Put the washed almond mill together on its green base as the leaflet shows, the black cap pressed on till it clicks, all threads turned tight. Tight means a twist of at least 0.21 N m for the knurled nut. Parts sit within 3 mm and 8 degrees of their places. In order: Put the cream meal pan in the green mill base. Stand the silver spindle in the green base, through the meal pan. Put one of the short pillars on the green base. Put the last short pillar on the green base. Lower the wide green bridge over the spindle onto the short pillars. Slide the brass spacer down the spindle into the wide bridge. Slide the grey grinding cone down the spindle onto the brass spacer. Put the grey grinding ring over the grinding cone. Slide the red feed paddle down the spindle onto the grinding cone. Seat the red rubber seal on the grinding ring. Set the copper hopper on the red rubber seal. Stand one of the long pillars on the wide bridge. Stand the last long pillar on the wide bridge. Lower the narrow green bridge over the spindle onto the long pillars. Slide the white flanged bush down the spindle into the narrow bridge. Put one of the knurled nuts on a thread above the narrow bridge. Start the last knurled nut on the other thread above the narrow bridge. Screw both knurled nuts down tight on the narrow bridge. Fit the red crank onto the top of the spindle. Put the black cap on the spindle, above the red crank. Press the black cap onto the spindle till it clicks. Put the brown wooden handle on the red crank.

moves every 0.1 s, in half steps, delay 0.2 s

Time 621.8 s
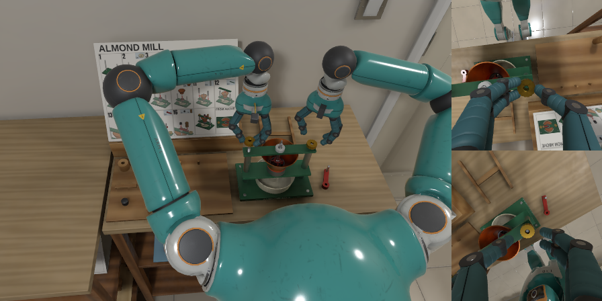C550 R565669405500600500590500456042t500470645i512529647m488529647e637630398 L520671400499598482400501509021t500520645i512483646m488483646e454609377

R499516501 L499516501502500496500
R499528499 L499522501502500496500
R499534499 L500526500
R500530500 L500524500
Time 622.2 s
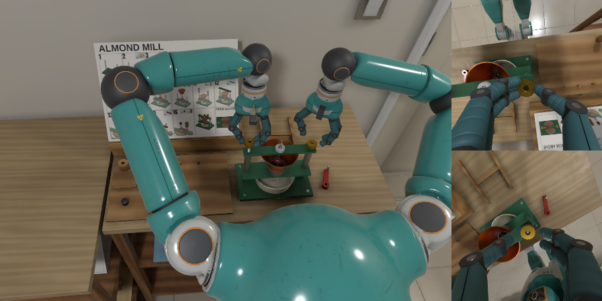C550 R565671405500600500590500456042t500470645i512529647m488529647e637631399 L520673400501599483400503509021t500520645i512483646m488483646e453610377

R500522500 L500518500
L500510500
hold
hold
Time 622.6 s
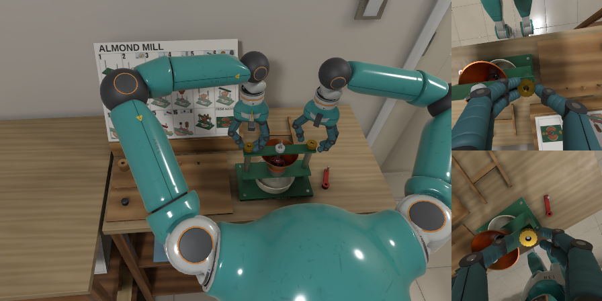C550 R565677405500600500590500456042t500470645i512529647m488529647e638634399 L520678400502599483401504509021t500520645i512483646m488483646e452612378

Rt500504500i500495500m500495500
hold
Rt500504500i500495500m500495500
Rt500504500i500495500m500495500
Rt500504500i500495500m500495500
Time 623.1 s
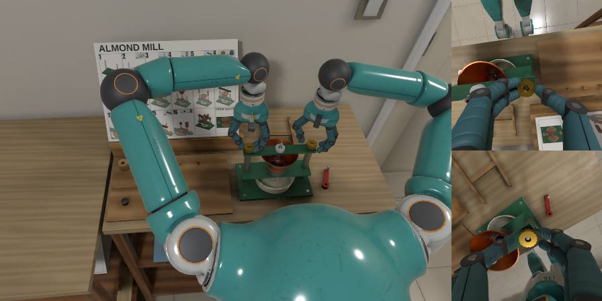C550 R565677405500600500590500456036t500473645i512526647m488526647e638634399 L520678400502599483401504509021t500520645i512483646m488483646e452612378

Rt500504500i500495500m500495500
Rt500504500i500495500m500495500
Rt500504500i500495500m500499500
Rt500504501i500500499
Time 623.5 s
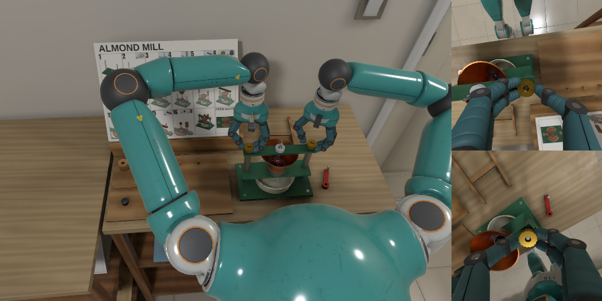C550 R565677405500600500590500456026t500477645i512521647m488521647e638634399 L520678400502599483401504509021t500520645i512483646m488483646e452612378

Rt500499500i500499499m500498499
Rt500505498i500494498m500493498
Rt500510495i500489497m500489496
Rt500510496i500491497m500490497
R499500501t500509497i500492498
R499500501500514500500 L501502501499512499500
R499500501500536500500t500509497i500491497 L501502501500534500500
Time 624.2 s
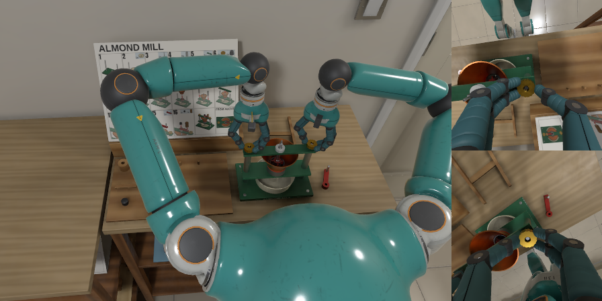C550 R565678405500600500590500456020t500481645i512518646m488518646e638634399 L520678400502599483401504509021t500520645i512483646m488483646e452612378

R500502503500564500500t500510497m500491497e503486494 L501502501500562500500
R500502503499590501500t500511496i500489497m500489497 L503504500500590500500
R500502503499606501500t500513495i500488496m500488496 L503504500500606500500e525510518
R501502501500612500500 L503504500499612501500
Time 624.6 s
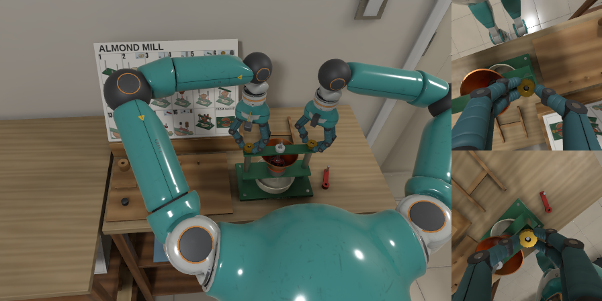C550 R565678405500600500575500434020t500481645i512518646m488518646e638633399 L521678400498599483406504534021t500520645i512482646m488483646e454613380

R501502501500612500500t500512495e502478490 L503504500499614501500
R501502501500612500500 L503504500499614501500
R501502501500612500500 L501504499500612500500
R501502501500610500500e503480492 L501504499500612500500e498508504
